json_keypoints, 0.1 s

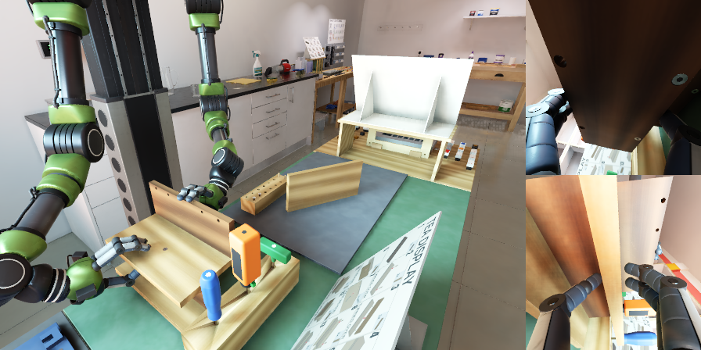R 436 -337 97, 26 97 0, -1 0 100, 31, tips 0 -24 145, 12 24 146, -12 24 147. L 466 -232 145, 34 -93 12, 0 -13 -99, 103, tips 0 62 145, 12 -58 148, -12 -60 147. Base. Camera 932 -538 534, -55 70 -46, 79 61 -1
{"right": {"points": [404.6, -453.3, 96.8, 435.8, -337.4, 71.3, 435.5, -337.3, 122.3], "thumb": [0.0, -24.3, 145.2], "index": [11.5, 23.8, 146.4], "middle": [-11.5, 23.7, 146.8]}, "left": {"points": [425.0, -120.5, 130.0, 466.5, -240.2, 83.6, 465.9, -224.3, 205.9], "thumb": [0.0, 61.5, 145.2], "index": [11.5, -58.4, 147.7], "middle": [-11.5, -59.5, 147.4]}, "base": [0.0, 0.0, 0.000]}

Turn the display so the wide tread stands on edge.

{"right": {"points": [404.2, -453.4, 96.5, 435.3, -337.5, 73.9, 435.2, -337.5, 119.2], "thumb": [0.0, -20.3, 145.2], "index": [11.5, 19.8, 146.4], "middle": [-11.5, 18.7, 146.8]}, "left": {"points": [424.7, -121.3, 129.8, 465.9, -240.6, 92.0, 465.7, -225.3, 199.6], "thumb": [0.0, 7.0, 138.4], "index": [11.5, -20.4, 145.7], "middle": [-11.5, -19.1, 145.4]}}
